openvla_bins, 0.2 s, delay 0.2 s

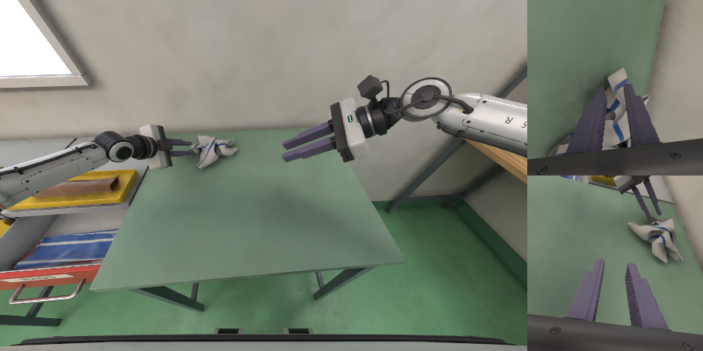R 62 -62 441, -80 25 55, 9 -85 52, 29. L -289 -105 677, 30 -13 95, -21 -97 -7, 24. Base. Head 0 48. Camera 1314, 0 -67 -74

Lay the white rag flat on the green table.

128 128 128 128 128 128 57 127 124 132 128 128 128 47 128 128 128 128 128
